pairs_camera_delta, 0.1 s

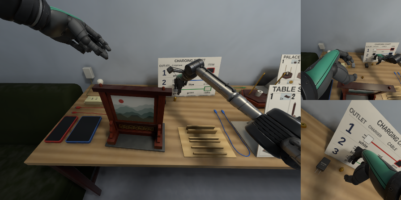R 172 -63 676, -4 77 64, 2 -64 77, 45, tips 15 17 125, 24 77 126, 6 77 125, -10 41 66, -22 39 59. L -139 -146 324, 62 49 61, 25 61 -75, 38, tips 15 -20 125, 24 -73 126, 6 -73 125, -10 -40 66, -21 -39 60. Base. Head 0 30. Camera 1275, 0 -77 -63

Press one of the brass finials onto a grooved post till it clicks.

R: position x=-3 y=+3 z=+18 rotation rx=+0.3 ry=+0.7 rz=-1.6 grip=+1 thumb thumb_x=+0 thumb_y=-1 thumb_z=+0 ring ring_x=+0 ring_y=+0 ring_z=+0 little little_x=+0 little_y=+0 little_z=+0 | L: position x=+0 y=+0 z=+0 rotation rx=+0.0 ry=+0.0 rz=+0.1 grip=-1 thumb thumb_x=+0 thumb_y=+0 thumb_z=+0 index index_x=+0 index_y=+0 index_z=+0 middle middle_x=+0 middle_y=+0 middle_z=+0 ring ring_x=+0 ring_y=+0 ring_z=-1 little little_x=+0 little_y=+0 little_z=+0 | base forward=+0 left=+0 turn_left=+0.0
